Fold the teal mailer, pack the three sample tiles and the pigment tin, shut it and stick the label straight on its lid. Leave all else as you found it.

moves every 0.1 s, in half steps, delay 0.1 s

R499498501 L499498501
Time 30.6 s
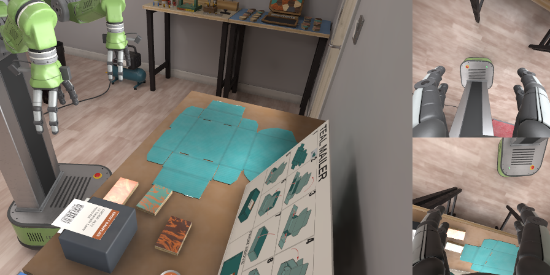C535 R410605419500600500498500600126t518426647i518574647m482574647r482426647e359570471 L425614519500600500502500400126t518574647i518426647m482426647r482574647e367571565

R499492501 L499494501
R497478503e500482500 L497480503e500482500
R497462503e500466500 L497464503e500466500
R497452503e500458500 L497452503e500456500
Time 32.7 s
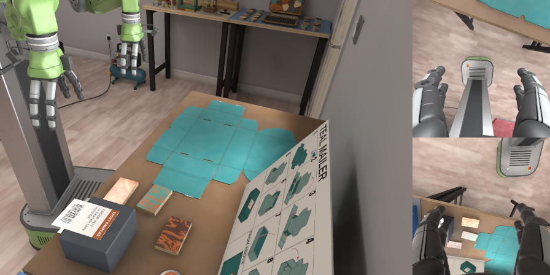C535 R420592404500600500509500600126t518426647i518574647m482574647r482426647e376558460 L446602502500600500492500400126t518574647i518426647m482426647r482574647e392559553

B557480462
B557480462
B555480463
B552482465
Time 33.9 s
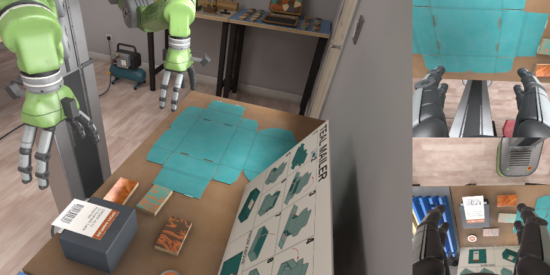C535 R438593361500600500533500594126t518426647i518574647m482574647r482426647e409558428 L488602450500600501467500405126t518574647i518426647m482426647r482574647e448559514

hold
hold
hold
hold
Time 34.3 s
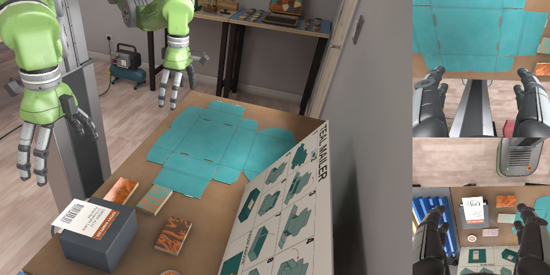C535 R437592363500600500533500594126t518426647i518574647m482574647r482426647e409558428 L487601451500600500467500405126t518574647i518426647m482426647r482574647e448559514

hold
hold
hold
hold
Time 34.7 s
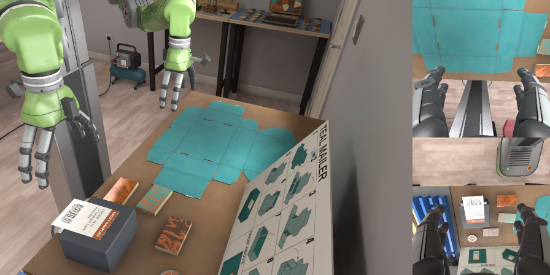C535 R438593362500600500533500594126t518426647i518574647m482574647r482426647e409558428 L488602450500600500467500405126t518574647i518426647m482426647r482574647e448559514

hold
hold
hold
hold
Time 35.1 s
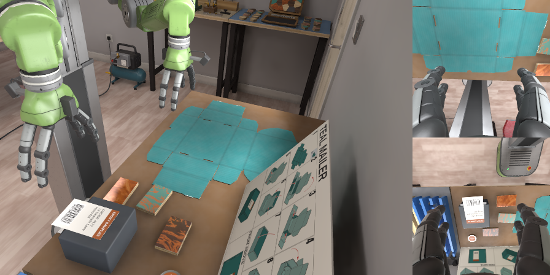C535 R438593362500600500533500594126t518426647i518574647m482574647r482426647e409558428 L487602450500600500467500405126t518574647i518426647m482426647r482574647e448559514

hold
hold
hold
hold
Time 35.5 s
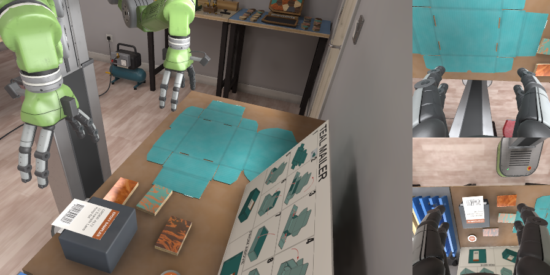C535 R438593362500600500533500594126t518426647i518574647m482574647r482426647e409558428 L487602450500600500467500405126t518574647i518426647m482426647r482574647e448559514

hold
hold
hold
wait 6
R521496473t500503500i500498500m500498500r500502500 L536496468t500497500i500503500m500503500r500497500
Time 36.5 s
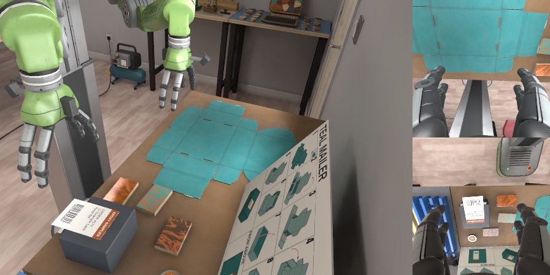C535 R438593362500600500533500594126t518426647i518574647m482574647r482426647e409558428 L488602450500600500467500405126t518574647i518426647m482426647r482574647e448559514

R545496446t500508500i500492500m500492500r500508500 L570496437500496500500t500492500i500509500m500509500r500491500
R564502439t500512500i500488500m500488500r500512500 L582500445499482501500t500488500i500512500m500512500r500488500
R576512453t500511500i500489500m500489500r500511500e538498447 L575510475499464501500t500489500i500511500m500511500r500489500
R580518481501500499500t500508500i500489500m500489500r500511500e537498464 L558512504496442501500t500492500i500511500m500511500r500489500e522506488
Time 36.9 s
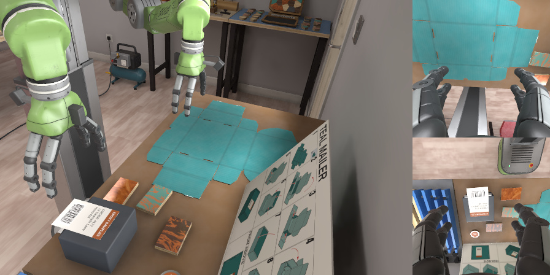C535 R446593353500600501533500594116t518434647i518566647m482566647r482434647e415557418 L499602441499600501473500404116t518566647i518434647m482434647r482566647e457556503

R579522510503500497500t500506500i500489500m500489500r500511500 L540510520496426501500t500494500i500511500m500511500r500489500
R575524529502500496500t500504500i500489500m500489500r500511500e527502494 L531512534496420501500t500495500i500511500m500511500r500489500
R572530538502500496500t500505500i500489500m500489500r500511500 L533518540497420503500t500495500i500511500m500511500r500489500
R569536543503500494500t500507500i500489497m500489497r500511497 L536522546497420503500t500493499i500511496m500511496r500489496
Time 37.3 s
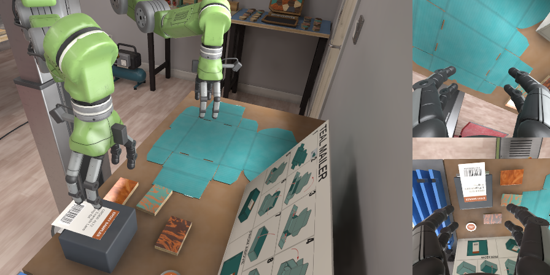C535 R463598352500600503533497594094t518443647i518553647m482553647r482447647e422557412 L509605444497600498522499402093t518557647i518447647m482447647r482553647e462559503

R567538547504500496500t500508500i500489493m500489493r500511493 L539524546497420503500t500492500i500511492m500511492r500489492
R565536551t500509499i500488487m500488487r500512487 L540526550498422504500t500491500i500512487m500512487r500488487
R564534556503500497500t500509497i500488486m500488486r500512486 L540526553498422504500t500491497i500512487m500512487r500488487
R559534560504498496500t500509493i500489490m500489490r500511490 L537526556497420506500t500491493i500511491m500511491r500489491
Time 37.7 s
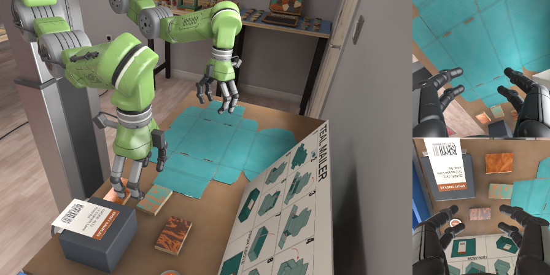C535 R478606362501600506533494594070t518452647i518538641m482538641r482462641e427561414 L518610453497600494573499432070t518548647i518462640m482462640r482538640e464565508

R556530562504498496500t500509490i500490495m500490495r500510495 L535524557498420507500t500491490i500511496m500511496r500489496
R555530564506500497500t500511487i500492499m500492499r500508499 L537524556500422508500t500489487
R554532562507500496500t500511490 L537524553499422511500t500489490
R554532562507500496500t500509494e518514514 L540526553498422513500t500491494e512508511
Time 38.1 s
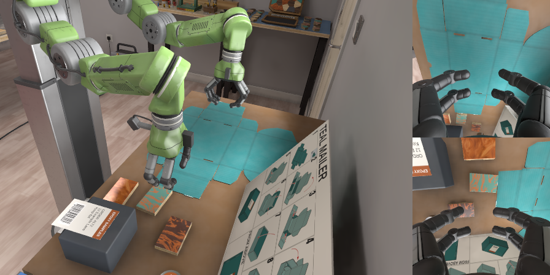C535 R491613375503600510532490594045t518465637i518526631m482526631r482474631e431566417 L526616465496599491599503484044t518535637i518475631m482475631r482525631e466571513

R553530565507500496500t500507498 L540526553499422514500t500494498
R552530566507500496500t500496502i500497499m500497499r500503499 L538526554499420514500t500495500
R549530566506500495500t500504500i500500499m500500499r500500499 L538526554498422513500t500504502i500504498m500504498r500496498
R548530567506500495500i500501500m500501500r500499500 L538524554499422511500t500497500i500500499m500500499r500500499
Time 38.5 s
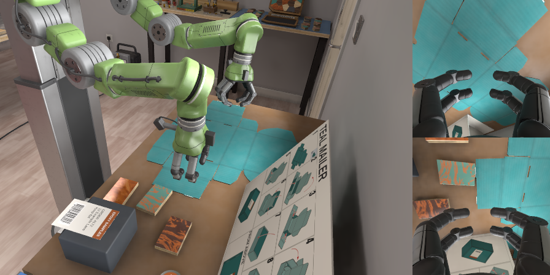C535 R503620388504599515532485593033t518474631i518522631m482522631r482477631e436569420 L535622475492599486590513541032t518525631i518477631m482477631r482523631e471573517

R548528567506500495500i500501500m500501500r500499500 L537524556501422513500i500499500m500499500r500501500
R549528566507500496500 L536524554499420514500i500498501m500498501r500502501
R545528562506500497500 L534522550499426511500
R528516540503500497500e514502506 L521514532500454506500e512516513
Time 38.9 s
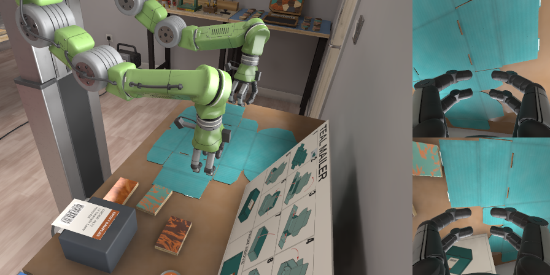C535 R514627403506598519532480593030t518477631i518523630m482523630r482477630e440572423 L543627487491598480550521584030t518523631i518477630m482477630r482523630e475575522

R508504515e504504502 L506504513e504510504
Re500502500 Le503504500
L496496498500500500500
hold
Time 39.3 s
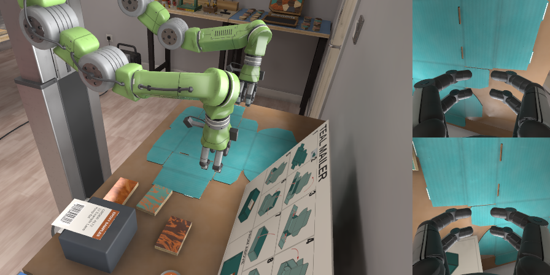C535 R518629408507598521531478592030t518477631i518523630m482523630r482477630e442573425 L546629491493597479532523592029t518523631i518477631m482477631r482523631e476577524

hold
hold
R517534495 L517536495
R533568489 L533568489
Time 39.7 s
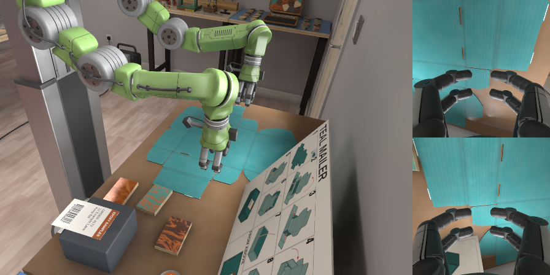C535 R518629408507598521531478592030t518477631i518523630m482523630r482477630e442573425 L546629491492597479531523592029t518523631i518477631m482477631r482523631e476577524

R532572490 L532570487
R522556494 L523554490
R510538499500502497500 L509538495
R500522503 L499524499
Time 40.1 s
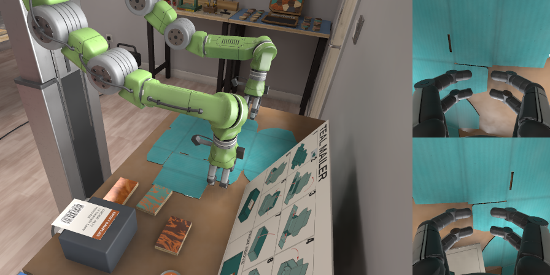C535 R524643406506598521531478592030t518477631i518523630m482523630r482477630e448573422 L553643488491597479531523592029t518523631i518477631m482477631r482523631e483576522

R494510503 L494510500
Lt500501501
Rt500499501
hold
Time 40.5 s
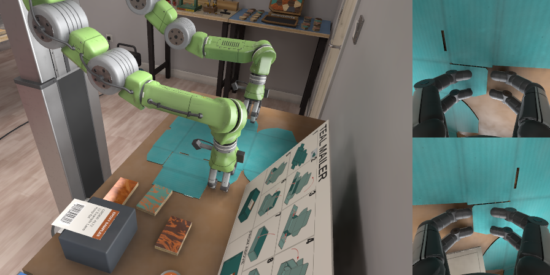C535 R524645406508598520532478592029t518478630i518523630m482523630r482478630e449573422 L553645488493598479532522592029t518522630i518477631m482477631r482522630e483576521

R497508503 Lr500501501
R498504510t500498501r500499501 L497506503t500502501
R501502518t500498502 L498504507
R502502523 L498502510
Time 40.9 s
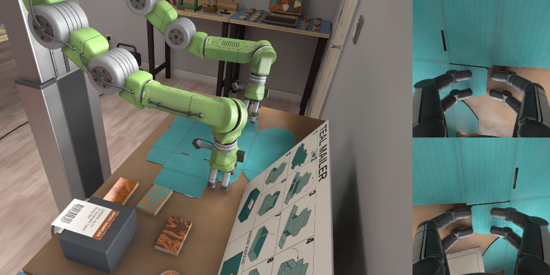C535 R525645407507598520532478592030t518477630i518523630m482523630r482477630e449573422 L553645488493598479532522592029t518522630i518477631m482477631r482522630e483576521

R503502524 L498502513
R503502521 L497502506t500503502r500502502
R501502516 L496502498
R499502511t500501501 L494500497
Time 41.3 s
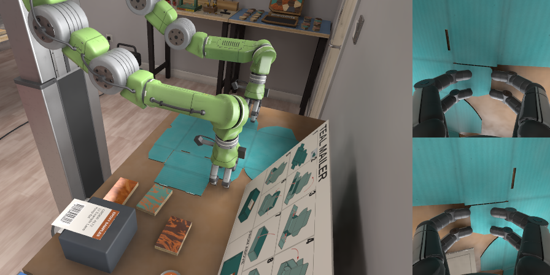C535 R526645410507598520532478592032t518475631i518523630m482523630r482476631e449574424 L553645489493598479532522592030t518523631i518477631m482477631r482523631e483577522

R500500508r500502500 L496500498
R498494507t500503500 L496494498t500499500
R500486508t500504500r500503499 L494486497r500499500
R501472510t500505499r500504499 L495472494t500497499r500498499
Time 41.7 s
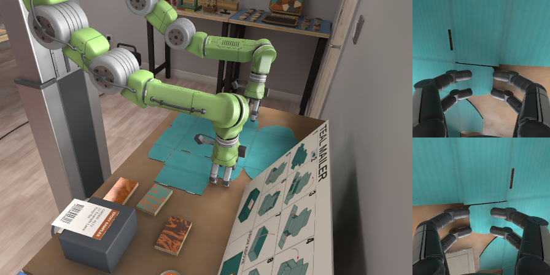C535 R526644411507598521532478592033t518474632i518523630m482523630r482475632e449574424 L553644489493597479531522592033t518526632i518477631m482477631r482526632e483577522

R501460516 L492460488r500496498
R503452524t500506498r500505498 L488454478t500495498
R505454533r500505498 L485454468t500494498r500495498
R511462542t500507497r500505498 L481462461499502501500t500494498i500504499m500504499r500494497
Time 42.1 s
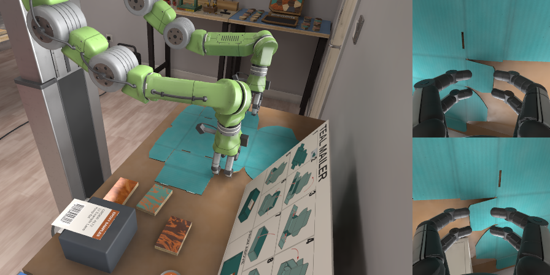C535 R527635413508598520532478592033t518474632i518523630m482523630r482475631e448573425 L552635487494598479531522592034t518527632i518477631m482477631r482526632e482576521

R513472547r500502499 L480472454t500494498i500506498m500506498r500493497
R516482553t500506499r500499500 L478484449t500496499
R516492553 L477494448t500497500i500504498m500504498r500495499
R516500553r500495503 L477500448t500498501i500503499m500503499r500496500
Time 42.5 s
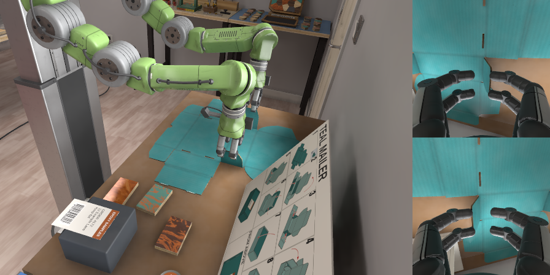C535 R530628422508598520532478592027t518480628i518523630m482523630r482481628e450571428 L549628478493598479532522592021t518520628i518482629m482482629r482519627e481574518

R516508553t500500502r500494503 L478508449i500503499m500503499r500496500
R514516552t500498503r500493504 L478514452t500501502i500501500m500501500r500499501
R513524545t500496504r500492505 L481520458t500503503i500498501m500498501r500502502
R507536529t500495504r500496503 L487534471t500504502i500496501m500496501r500504502
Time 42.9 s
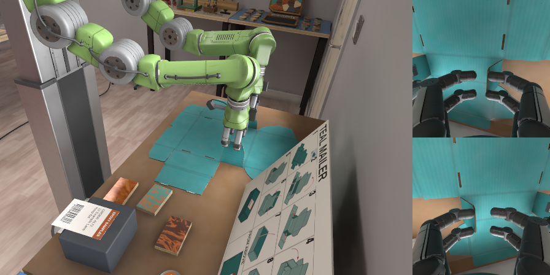C535 R533630433507598521532478592025t518482629i518523630m482523630r482477630e452571432 L545630467493597479532522592016t518517628i518485628m482485628r482516627e480574514

R502542514t500496502r500501500 L492544485t500503502i500495502m500495502r500506503
R498544507 L493546495t500504501i500494502m500494502r500508503
R497542503 L494542500r500507503
R496534501t500498500r500501499 L496534501r500506503
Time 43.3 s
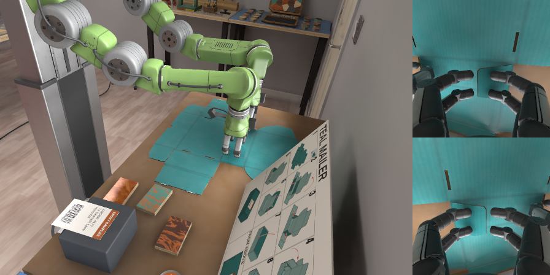C535 R534639436507598521532478592029t518478631i518523630m482523630r482476631e453572434 L544639464492597479532523592027t518522630i518479630m482479630r482522630e480576512

R497524500 L499522501r500504502
L499512501
R497500500 L499500501
R497476500 L499476501r500502501
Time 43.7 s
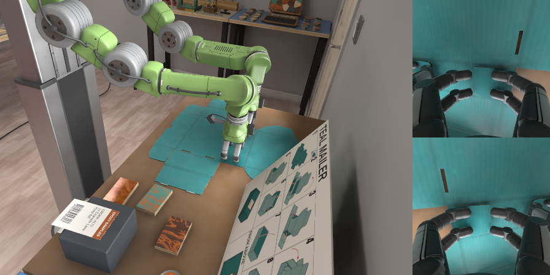C535 R534643436507597521532478592030t518477631i518523630m482523630r482477631e453573434 L544643464493597479532523592030t518523630i518477631m482477631r482524631e479577512

R496452493 L501452507
R490442477t500501500 L509442525
R482444462 L511444542r500499500
R482438459t500501499 L512438543r500498499
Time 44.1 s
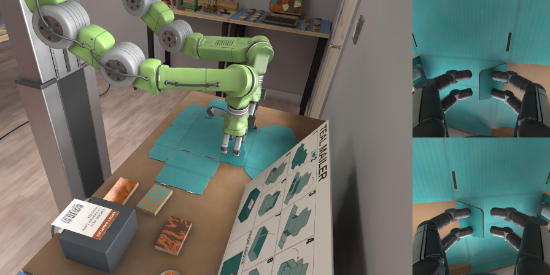C535 R533634433508597521532478592031t518476631i518523630m482523630r482477631e452573433 L545634468493597478532523592030t518523630i518477631m482477631r482526632e479576513

R479436465 L502438538r500497499
R447458483 L468456545
R408482500 L428482557
R386494509 L406492566
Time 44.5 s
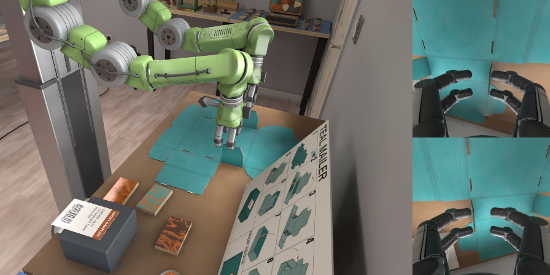C535 R525624427508597521532477592030t518477630i518523630m482523630r482477631e447572431 L542624477493597478532523592030t518523630i518477631m482477631r482523631e477576518

R382494510 L403494566
R385502507 L406502566
R389512503 L412514566
R394526499 L417526567
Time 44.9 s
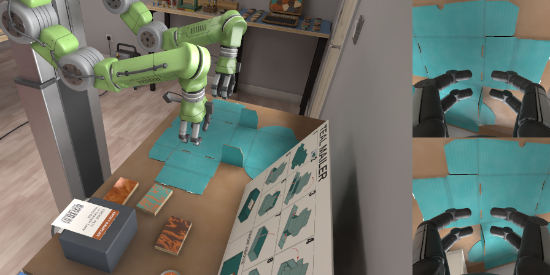C535 R500623428509597521532477592030t518477630i518523630m482523630r482477631e425578435 L522623491494597478532523592030t518523630i518477631m482477631r482523631e458582527

R397538496 L422536568
R395544495 L423542570
R400540494 L426542567
R438524497 L453526543
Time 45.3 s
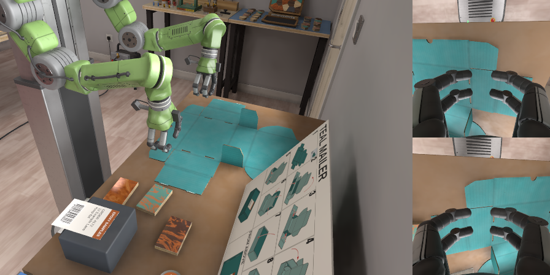C535 R478631427508597521532477592030t518477630i518523630m482523630r482477631e404582440 L506631506493597478532523592030t518523630i518477631m482477631r482523631e438585533

R477510499 L482510516
hold
R503502500
hold
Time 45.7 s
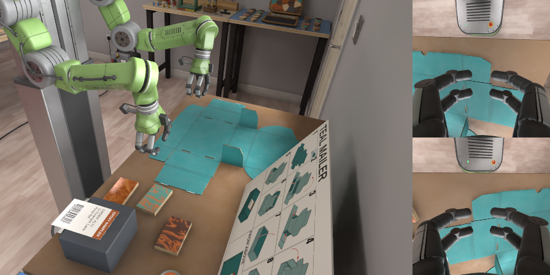C535 R473633427508597521532477592030t518477630i518523630m482523630r482477631e398582443 L502633510493597478532523592030t518523630i518477631m482477631r482523631e432586535

hold
R496498501
hold
hold
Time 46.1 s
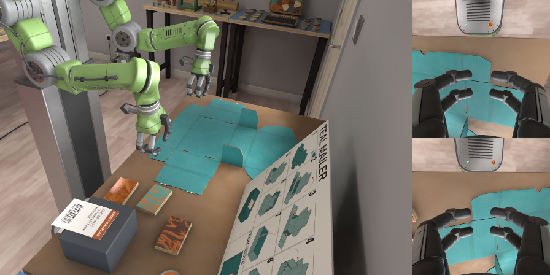C535 R473633427508597521532477592030t518477630i518523630m482523630r482477631e398582443 L502633509493597478532523592030t518523630i518477631m482477631r482523631e432586534

hold
hold
R499526501 L499526501
R498552504 L497552503
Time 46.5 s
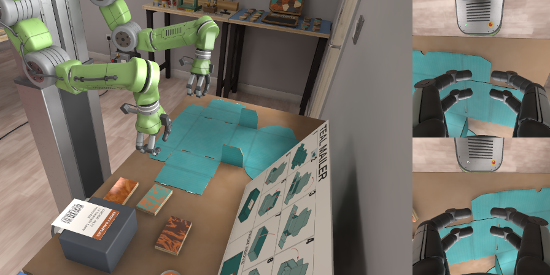C535 R473633427508597521532478592030t518477630i518523630m482523630r482477631e398582443 L502634509493597478532523592030t518523630i518477631m482477631r482523631e432586534

R498552504 L497552503
R498536504 L499536501
R498526504 L497526500
R500518503 L496518498
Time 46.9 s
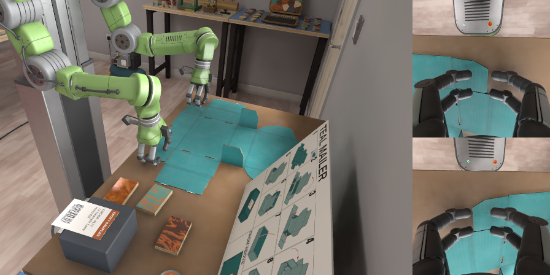C535 R473644428507597521532477592030t518477630i518523630m482523630r482477631e397585443 L502644510492597478532523592030t518523630i518477631m482477631r482523631e431588535

R500508506 L496510496
R501504510 L495504491
R502502511 L492504488t500499501
R502502511 L495504488
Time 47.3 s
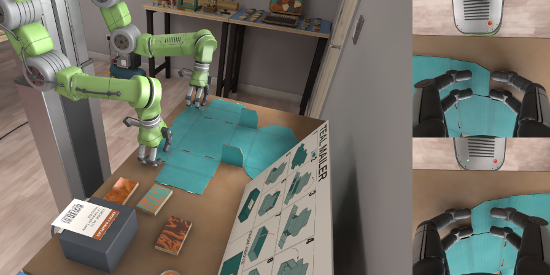C535 R474645429508598521532478592030t518477630i518523630m482523630r482477630e397585443 L501645509493598479532522592030t518524630i518477631m482477631r482523630e430588535

R501500507t500501501 L496502493
R500498506 L496500493
R500492506r500502500e500490500 L495494494t500497501
R500486506t500504500r500503499 L495486494
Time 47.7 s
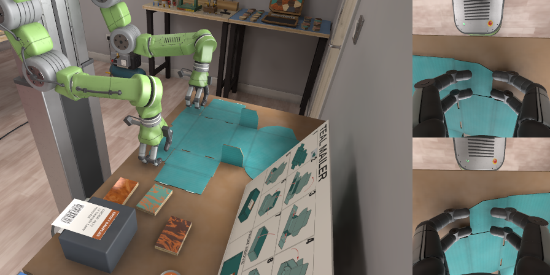C535 R474644429508598520532478592032t518474631i518523630m482523630r482475631e397585443 L501645508493598479532522592032t518525631i518477631m482477631r482525631e430589535

R502472509t500505499r500504499 L495472491t500495499r500497499
R502462514t500506498r500505498 L494462487r500496499
R506454524t500507498 L490454480t500493497r500495498
R508456533r500506498 L486456470r500494498
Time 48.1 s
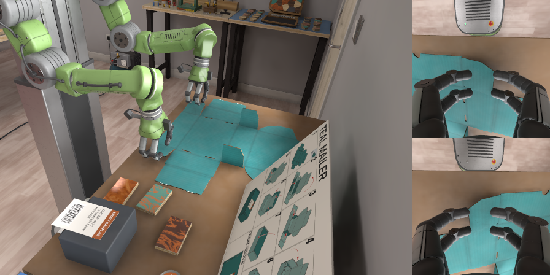C535 R474638431508598520532478592033t518473632i518523630m482523630r482474632e397583443 L501638507493598479532522592033t518527633i518477631m482477631r482526632e430587535

R511462542t500506498i500497499m500497499r500506498 L482462459t500492497
R512472549t500506498i500494498m500494498r500507498 L480472454t500492498r500494499
R514482555t500504499i500495498m500495498r500505499 L478482449t500493499
R514492555i500496498m500496498r500504499 L479492447
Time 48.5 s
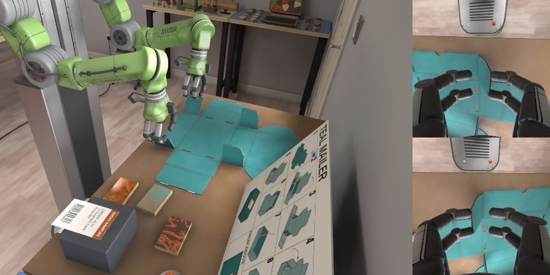C535 R477629438508598520532479592024t518479628i518519629m482519629r482480628e398581442 L498629499494598479532522592027t518520628i518477631m482477631r482519628e431585535

R513500553t500502501i500497499m500497499r500503500 L479500447t500499502r500502503
R514506552r500503500 L478506449t500502503r500505504
R515514549t500499503i500500501m500500501r500500502 L481514452t500504504r500507505
R513520545t500497502i500502501m500502501r500497502 L484522458t500506504r500508505
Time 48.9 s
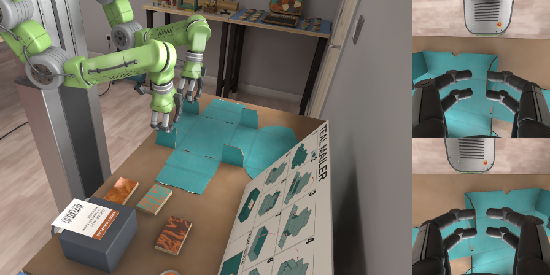C535 R481629449507598520532478592017t518484627i518516628m482516628r482485627e400582441 L494629488493598479532522592024t518517629i518477631m482477631r482518629e432586536

R508532530t500496502i500504501m500504501r500496502 L490530471t500505503r500504501
R503542516t500495502i500506502m500506502r500492504 L494540487
R500546506r500492504 L496546496t500503501r500500499
R499544501t500498501r500492503 L496544498
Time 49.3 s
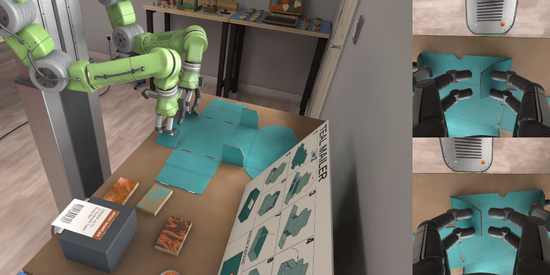C535 R483637454507598521532478592026t518478630i518520630m482520630r482480630e402584441 L493637483492597479532522592029t518523632i518477631m482477631r482523631e433588536

R497534500 L497534500t500501500
R497524500 L499524501t500501500
R497512500 L499512501t500501500
R499500501r500499501 L499500501t500501500
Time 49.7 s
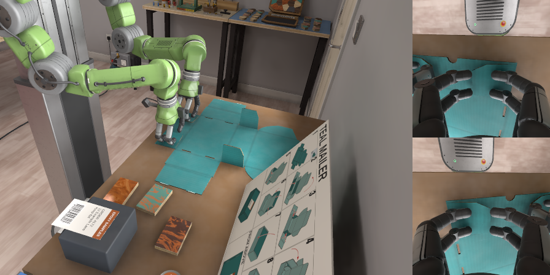C535 R482643454507597521532478592029t518477631i518522630m482522630r482475631e401586441 L492643483492597479532523592030t518523631i518477631m482477631r482522631e432589536

R499476499r500499501 L500478503
R497452494 L501452507
R490442477r500501500 L507442523
R484444461r500502500 L512444540t500499500
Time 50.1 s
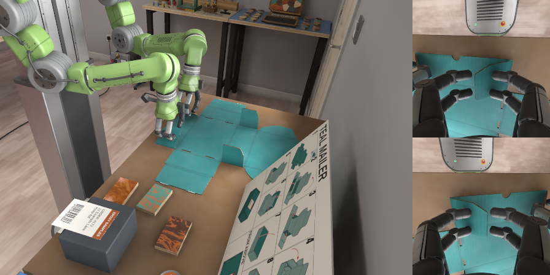C535 R482637453508597521532477592029t518477631i518522630m482522630r482474632e401585441 L493637484493597478532523592031t518524631i518477631m482477631r482523631e432588536

R484440458r500502499 L512440543
R488438465497500500500r500502499 L514438530503500500500
R500456473488500492500 L536460486510506496500
R510478478477502486500 L561486442516512494500
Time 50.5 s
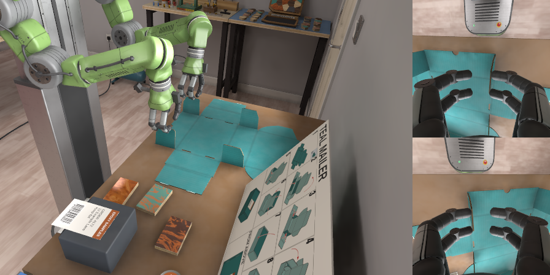C535 R479624445509598520532478592029t518477631i518522630m482522630r482476631e400582441 L497624491493598479532522592030t518523631i518477631m482477631r482523631e432585535

R514492479471504483500 L572498421517516492500
R517494480473504482500 L573498417519516491500
R515492481471502480500 L571500417519514491500
R511492482473502482500 L563498424516514491500
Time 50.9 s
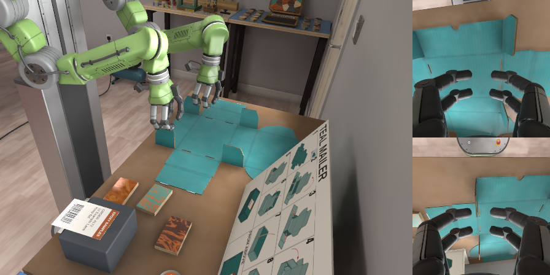C535 R483622440522598500532493594029t518477631i518522630m482522630r482477631e396582441 L512624475497600494544507590030t518523631i518477631m482477631r482523631e451582524

R506492489484502488500 L539496454510510493500
L513496485
R497498503499500499500
hold
